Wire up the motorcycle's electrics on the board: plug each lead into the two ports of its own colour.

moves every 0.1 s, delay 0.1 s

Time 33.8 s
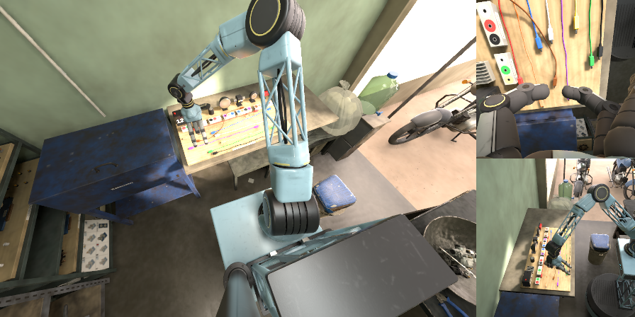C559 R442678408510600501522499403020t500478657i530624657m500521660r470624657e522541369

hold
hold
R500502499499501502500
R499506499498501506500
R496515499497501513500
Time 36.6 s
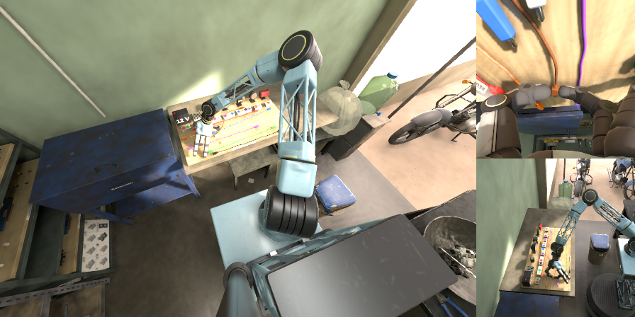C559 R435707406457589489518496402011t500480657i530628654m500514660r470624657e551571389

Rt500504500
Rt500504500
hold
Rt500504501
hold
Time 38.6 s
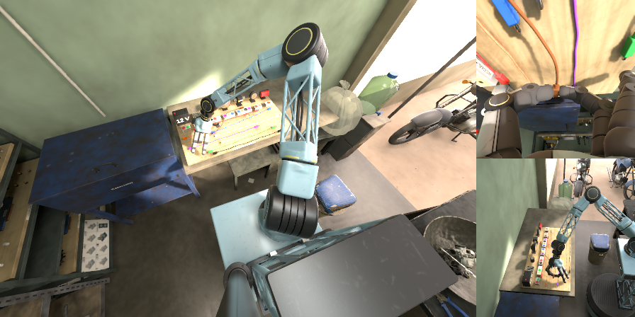C559 R435699405456589489519498402006t500485656i530612667m500514659r470600674e552566386

Ri500492505
R501499500i500492505
R502494502501500498500
R504486505501500494500
R506473509502499489500
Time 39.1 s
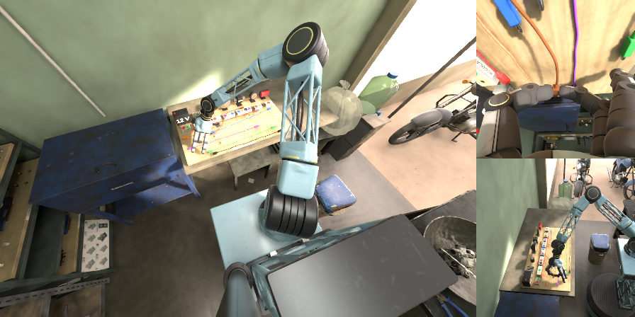C559 R435698405457590490519498402006t500485657i530600674m500514660r470598676e552564385

R510462513503499485500t500508496i500500499m500486492r500501499
R513453516504499481500t500510495i500501499m500483490
R516447520505498478500t500512494i500500499m500480488r500500499
R516446524505498478500t500513493i500497501m500478486r500498500
R517447526505499478500t500515491m500475483r500497501
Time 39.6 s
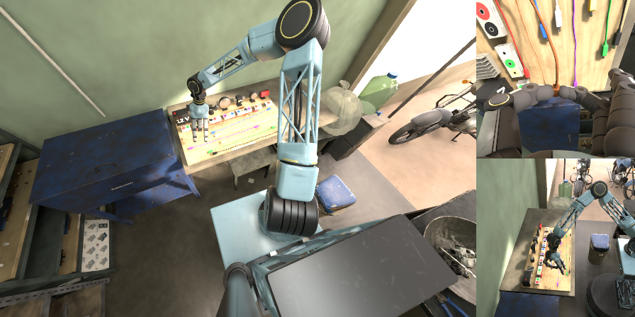C559 R442677413485599495520498402006t500485657i530599674m500514660r470598675e541546374

R520450529505499479500t500516490i500496502m500473481r500497501
R521453531505499479500
R523456535505500480500
R523460539505500481500
R525463542505500481500
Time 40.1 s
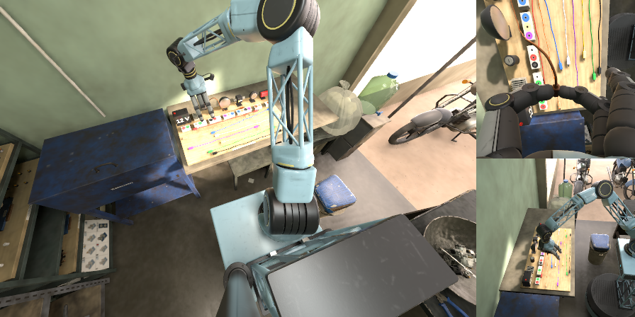C559 R454650430521598504522499402005t500485656i530595676m500514659r470595676e527538367

R526467544505500481500
R527470545505500481500
R529471545505500481500
R531471544505499482500
R533472543505499484500
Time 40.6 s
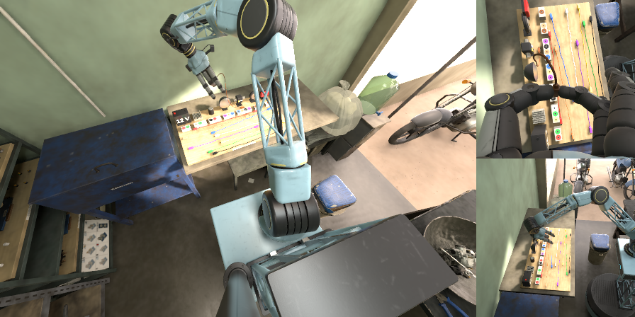C559 R469631453552585510521499402005t500485656i530594677m500514659r470594676e515543370

R535471539504500487500
R535470534503500490500
R534469527503500493500
R532470519502500495500
R530471510
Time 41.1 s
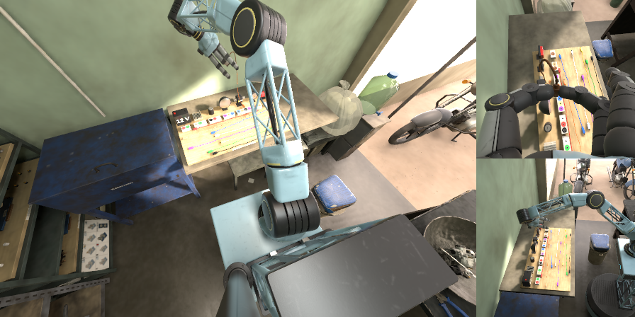C559 R488615473567572514521499402005t500485656i530594677m500514659r470594676e512548373

R528472504
R527474497501499499500t500514491m500474482
R526475491t500511494i500497501m500479486r500497502
R525478485t500508496i500495502m500484490r500494503
R525480481t500506497i500496501m500487492r500496502
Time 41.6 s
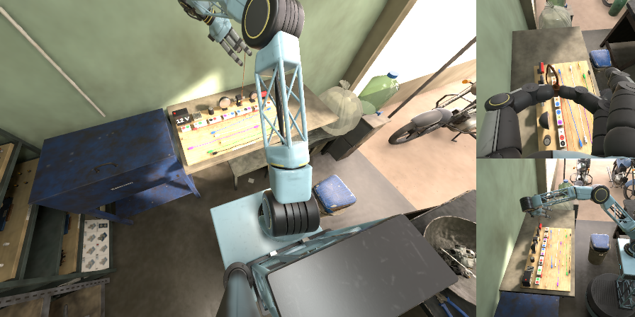C559 R503600474569571516522500403005t500485656i530594677m500514659r470594676e520540367

R524484478t500507497i500499500m500485492r500499500
R523488474i500502499m500485491r500503499
R522492471i500504499
R520495472t500509495m500482489r500503499
R512498483t500511494i500502499m500480487
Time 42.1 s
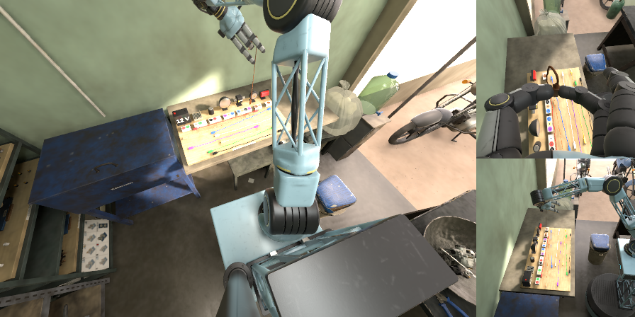C559 R516592461569570516523501403006t500485657i530592677m500514660r470593677e530525353

R504499495t500513493m500477485r500501499
Rm500478485
Rt500509495i500497501m500483489r500497501
Rt500506497m500487492
Ri500499501r500499501
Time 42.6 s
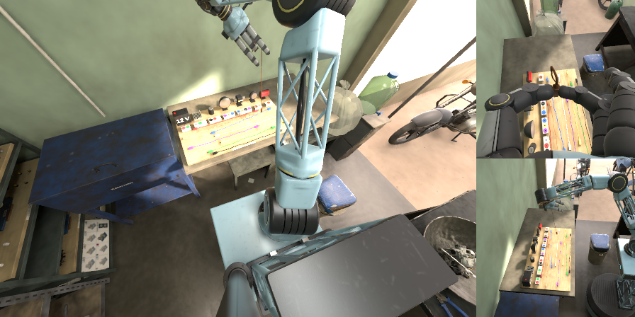C559 R519592456569570516522500402006t500485657i530594676m500514660r470594677e532522349

Ri500501500r500501500
hold
R505500492
R513502480
R519503471i500501499r500501499
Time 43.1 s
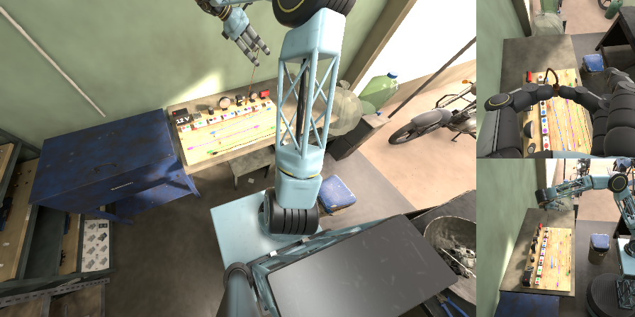C559 R520592455569570516522500402006t500485657i530593677m500514660r470593677e533521348

R520505468t500509496i500502499m500484490
R519510471t500510495m500481488
R520514474t500512493m500478486
R520519480t500514492m500476483r500501500
R519524488t500515491m500474481
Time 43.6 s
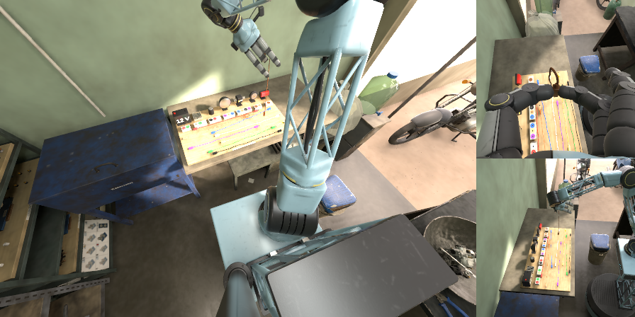C559 R531597440569570516522500403006t500485657i530595676m500514660r470594676e538512333

R517529498500501499500i500499500m500474482
R515532507m500474481r500499500
R514536516500500499500m500474482
R514540523500500498500t500511494i500497501m500479486r500496501
R515544528500500498500t500508496i500495502m500484490r500495502e507523539
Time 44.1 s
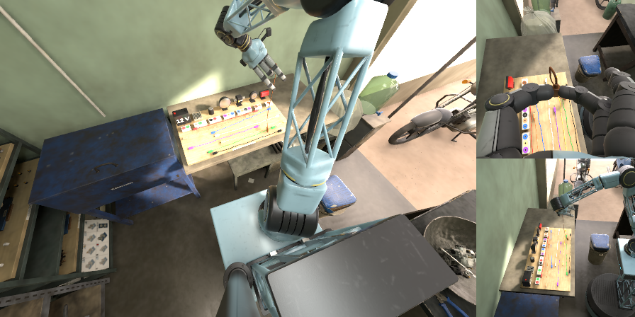C559 R540613440570569516522500402005t500485657i530594676m500514659r470594676e540514337

R516547531501499498500t500509495i500498501m500483489r500498501e508527540
R520549531501499497500t500511494i500501500m500480487r500501500
R521550530501499496500t500513493i500503499m500477485r500503499
R522549530502498496500t500514492i500503499m500475483r500503499
R524549529502497496500t500516491m500472480
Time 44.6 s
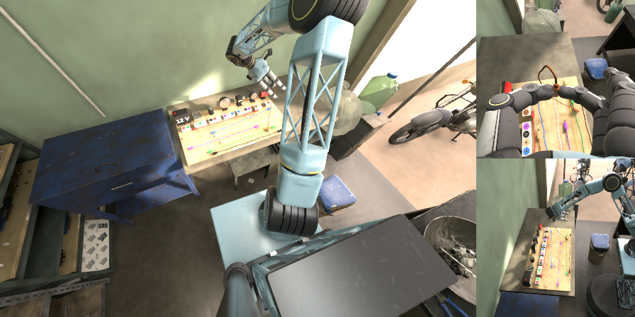C559 R550639456574565516522499402006t500485657i530592677m500514660r470592677e543530359

R524550527502497495500
R524551526502497495500
R523547526502495495500
R521541523502492495500
R512534522502486496500
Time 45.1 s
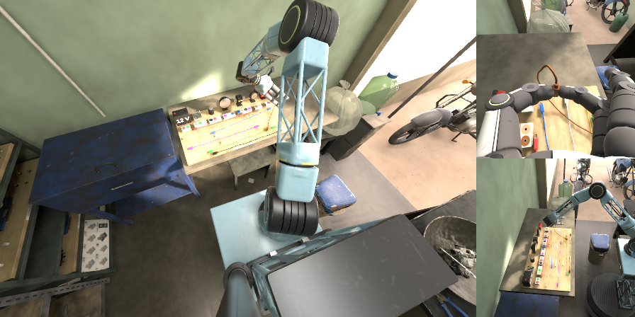C559 R563666471579558521527499404005t500485657i530594677m500514660r470594677e544549376

R501527522501480497500e506510507
R491521523501475498500
R484519525501471498500
R482519524501471497500
R483520520501473496500
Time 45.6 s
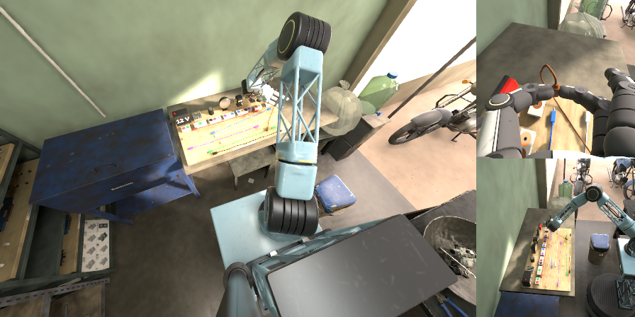C559 R562681484568553550560498420005t500485657i530594677m500514660r470594677e546556381

R489519514501479497500
R493513507501486498500
R497506503501491499500
R499502501t500514492m500474482
R500500500501499500500t500511494i500497501m500478486r500497501
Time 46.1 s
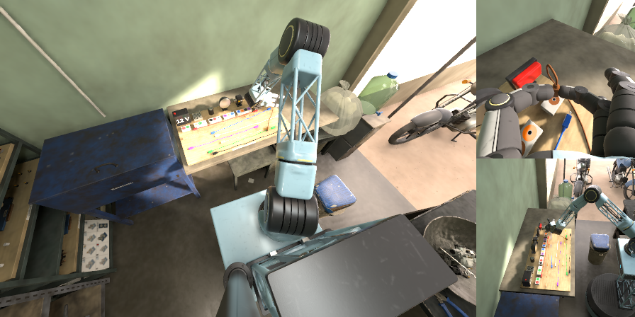C559 R557690491551549571583494444005t500485657i530594677m500514660r470594677e547560383

Rt500508496i500494502m500483490r500494502
Rt500506497i500497501m500487492r500497501
Ri500501500r500501500
Rr500503499
R500502500
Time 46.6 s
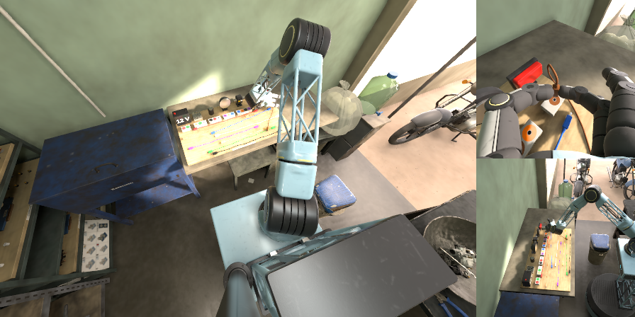C559 R557690491550549571583495445006t500485657i530591678m500514660r470590678e548560383

R501504500i500502499r500502499
R501505500
R500504500
R500504500
R500505500
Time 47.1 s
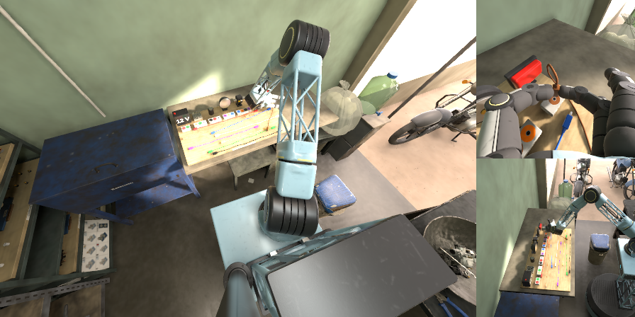C559 R557692492550549571583495445006t500485657i530594677m500514660r470594677e548561384

R501505500
R501504501
R500504501
R500504500
R500505500
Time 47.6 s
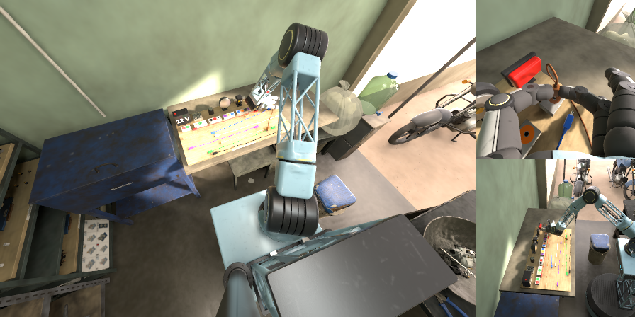C559 R557695492550549571583495445006t500485657i530594676m500514660r470594677e548563385

R501505500
R501504500
R501503500
R501504501t500508496m500484490r500501500
R500500500t500511495i500501500m500480487
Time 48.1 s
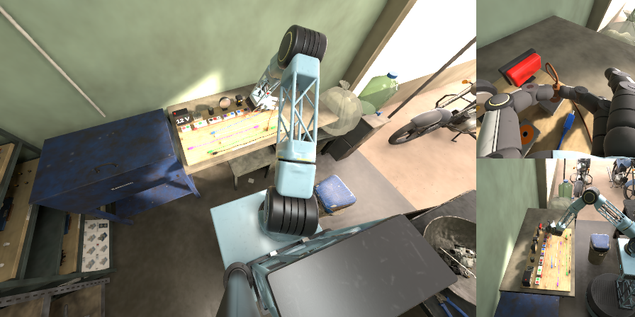C559 R557696492550549572583495445006t500485657i530594676m500514659r470594677e548565386

hold
hold
R500500500
hold
hold
R500502500t500508496i500497501m500484490r500497501
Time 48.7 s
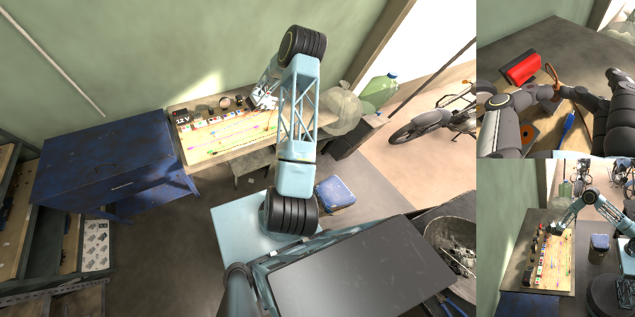C559 R557696492550549571583495445006t500485657i530595676m500514659r470595677e548565386

R500504500t500506497m500487492r500498501
Rt500507497i500499500m500485491r500499500
R500503500t500509496m500482489
R500503500t500511495m500480487r500501499
Rt500513494m500477485
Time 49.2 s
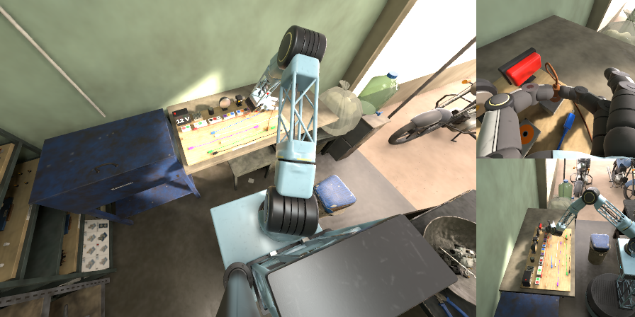C559 R557697492550549571583495445006t500485657i530593677m500514659r470593677e548565386

Rt500515491i500501500m500473481
R500505500t500516491m500472480r500501500
R500507500
R501508500
R501509500
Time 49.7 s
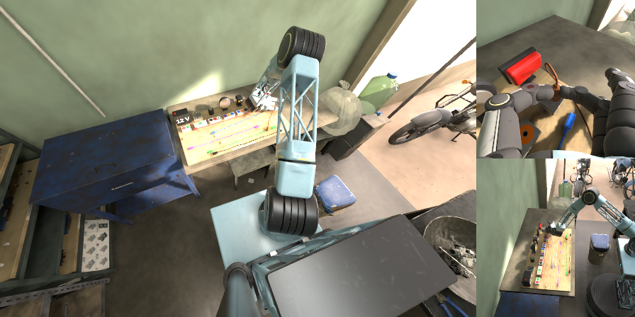C559 R557697492550549572583495445006t500485656i530595677m500514659r470595676e548566387

R501511500
R501512500t500516490m500472481
R501514500
R501512500
R501514500
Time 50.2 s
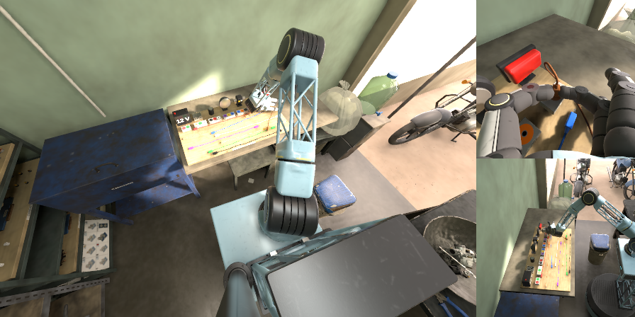C559 R557699493550548572583495445006t500485656i530595677m500514659r470595676e548567388

R501516500
hold
R500502501500500500500
R500501501499500500500
R501502501
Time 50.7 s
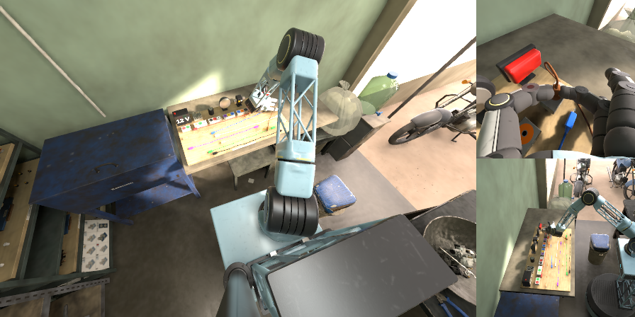C559 R557699492550549571583495445006t500485656i530595677m500514659r470595676e548566387

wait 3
R501501500
R501500500t500512493m500478487
Rt500504498m500492496
Rt500499500m500499500
Rm500501500
